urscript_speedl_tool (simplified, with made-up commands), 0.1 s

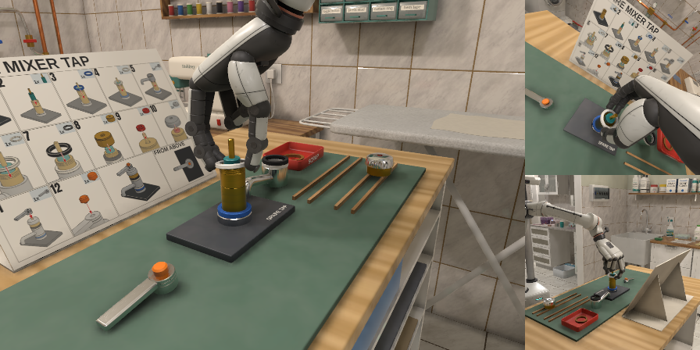R -47 173 539, 5 99 -14, -84 12 53, 45, tips 22 33 177, 34 99 178, 9 100 178, -14 61 80, -31 59 72. Camera 296, -1 35 94, 100 2 0

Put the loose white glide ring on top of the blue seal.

speedl(in_tool([0.003, -0.004, 0.019, -0.26, -0.17, 0.01]), a=5)
rq_move(199)
set_thumb([0.000, 0.000, 0.000])
set_index([0.000, 0.000, 0.000])
set_middle([0.000, 0.000, 0.000])
set_ring([0.000, 0.000, 0.000])
set_little([0.000, 0.000, 0.000])
